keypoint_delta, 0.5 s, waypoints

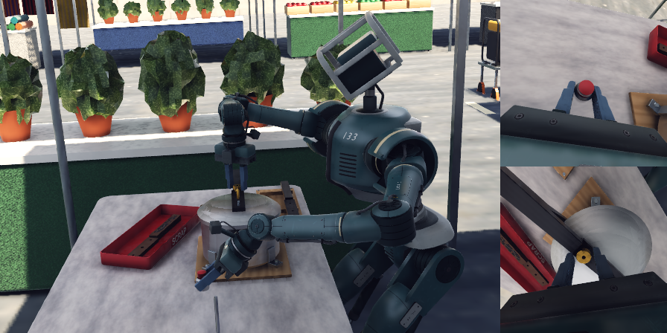R -67 592 1737, 1 100 1, 86 0 -51, 34. L -151 713 1386, -74 67 7, 9 0 100, 31. Base. Camera 793, -1 30 96, 100 5 0

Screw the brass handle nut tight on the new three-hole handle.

R500500501541499490460500506 L500499500497501469503501531
